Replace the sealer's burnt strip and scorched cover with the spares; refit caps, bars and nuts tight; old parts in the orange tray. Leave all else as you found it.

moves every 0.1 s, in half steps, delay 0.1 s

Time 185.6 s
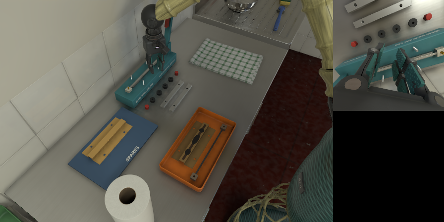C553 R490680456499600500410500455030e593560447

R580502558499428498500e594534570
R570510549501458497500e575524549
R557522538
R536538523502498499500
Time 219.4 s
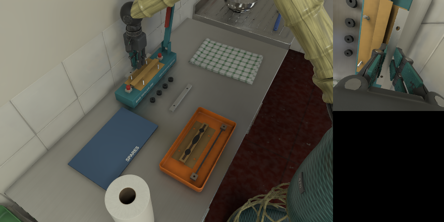C553 R468682464500600500416500554018e566565429

R499508498
R499508498
R502508499
R502508499
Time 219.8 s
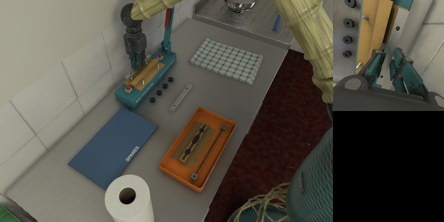C553 R468684464500600500416500554018e565565429

R502508499
R499506498
R499504498
hold
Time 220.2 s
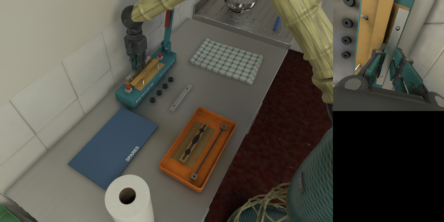C553 R468686464500600500416500554018e565566429

R502498499
hold
hold
hold
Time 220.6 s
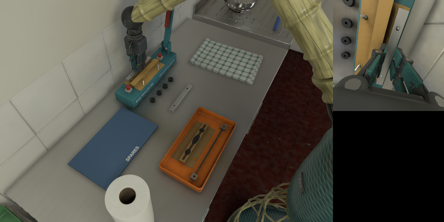C553 R469686464500600500416500554018e565566429

R499504498
R497510499
R498512501
R500508500
R500506500
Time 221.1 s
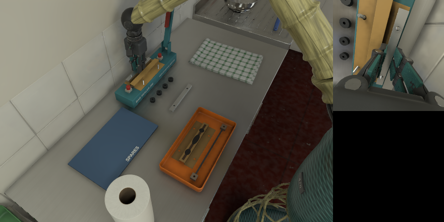C553 R468688464500600500416500554018e564567429

R499504498500500500510
hold
R500500500500498500505
hold
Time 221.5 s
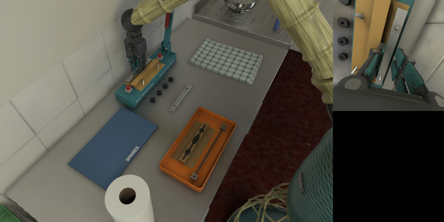C553 R468689464500600500416500554028e563568429

R502492499500500500500
R501474497
R502456496500500500506
R518456487
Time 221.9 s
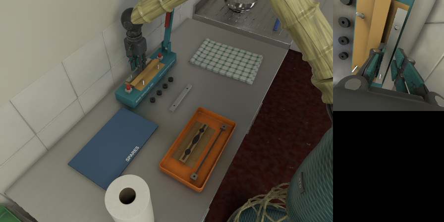C553 R468687464500600500416500554024e564567429

R537468476
R558482461e545454485
R576492451e553448483
R586496445e555446479
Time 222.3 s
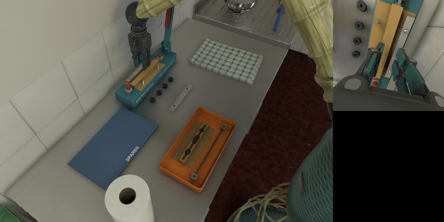C553 R475680460500600500416500554030e571559426

R587496442e555448475
R586498441e556450472
R585498443e553454471
R588500444e553458471
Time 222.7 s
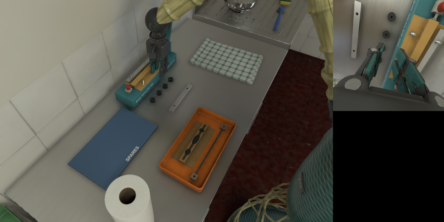C553 R494680448499600500416499554030e584547421

R583502447e549464473
R569514455e532476479
R552528465e514488487
R529546478e488504500
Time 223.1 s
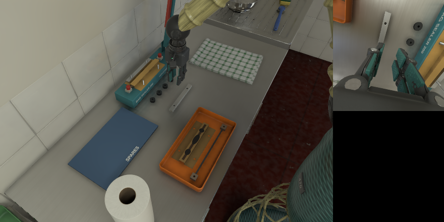C553 R512681437499600500416499554030e594539415

R511556491e468518509
R503554498e465520511
R502540499e473518509
R502520499e486510504
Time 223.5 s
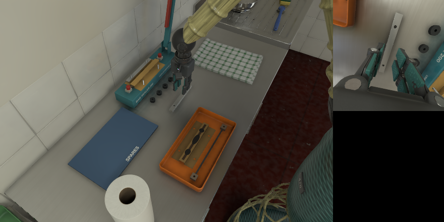C553 R516692434500600500416500554030e589541416

Re496504500
hold
hold
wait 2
R498516497
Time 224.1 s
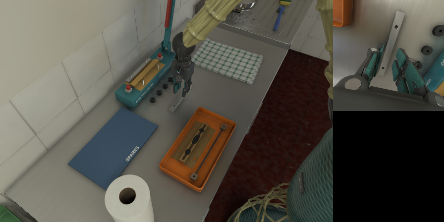C553 R516695434500600500416500554030e587543416

R497534495
R498542497
R499536498
R502518499
